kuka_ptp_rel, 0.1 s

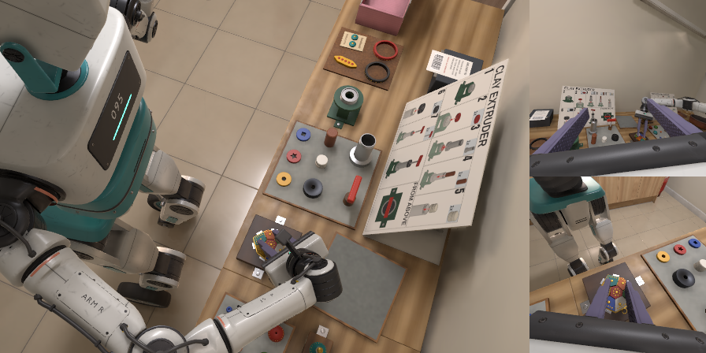R joints 79 30 -94 69 -58 83 -101, 445 -89 44, -44 43 -79, 70 71 0, 32. L joints -16 31 91 143 -52 86 6, 266 321 391, 81 -58 -7, -53 -78 33, 128. Torso joints 344. Base. Camera 481 -360 1011, -7 40 -91, 98 19 1

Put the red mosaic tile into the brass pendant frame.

R: PTP_REL {A1 0.44, A2 0.21, A3 0.19, A4 0.47, A5 0.15, A6 0.30, A7 0.47}
R: GRIP(40.7)
